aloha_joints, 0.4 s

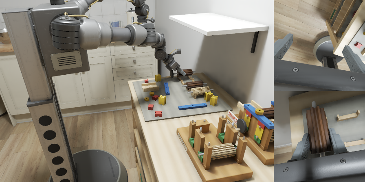R joints 81 -17 -116 42 -53 -32 -20, 720 40 58, 70 -11 -71, -15 -99 0, 43. L joints 118 34 -125 97 -69 21 149, 552 311 220, 0 0 -100, 0 -100 0, 110. Torso joints 743. Base. Camera 85 -1048 575, 25 85 -46, 95 -31 -5
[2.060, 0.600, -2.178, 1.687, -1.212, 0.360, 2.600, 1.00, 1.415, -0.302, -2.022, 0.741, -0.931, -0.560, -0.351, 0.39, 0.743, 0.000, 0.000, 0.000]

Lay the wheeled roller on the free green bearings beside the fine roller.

[2.063, 0.597, -2.177, 1.686, -1.214, 0.363, 2.601, 1.00, 1.570, -0.044, -1.977, 1.262, -0.947, -0.625, -0.336, 0.30, 0.742, 0.000, 0.000, 0.000]
